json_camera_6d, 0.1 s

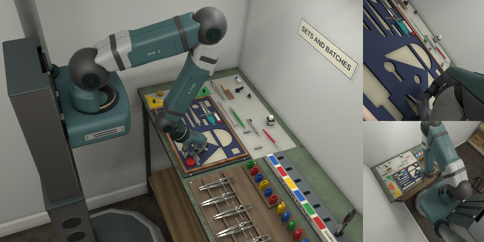R 53 130 1368, 3 81 59, 92 -26 31, 0, tips 18 35 106, 19 55 108, 7 45 63. Base. Camera 1893, 3 -72 -70
{"arm": {"position": [0.053, 0.130, 1.368], "rotation": [-0.401, -0.532, 0.746, 0.916, -0.259, 0.307], "gripper": 0.000, "thumb": [0.018, 0.035, 0.106], "index": [0.019, 0.055, 0.108], "middle": [0.007, 0.045, 0.063]}, "base": [0.000, 0.000, 0.000]}

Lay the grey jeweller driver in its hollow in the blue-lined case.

{"arm": {"position": [0.054, 0.130, 1.369], "rotation": [-0.385, -0.545, 0.745, 0.923, -0.248, 0.295], "gripper": 0.000, "thumb": [0.019, 0.042, 0.103], "index": [0.020, 0.049, 0.104], "middle": [0.007, 0.045, 0.063]}, "base": [0.000, 0.000, -0.001]}
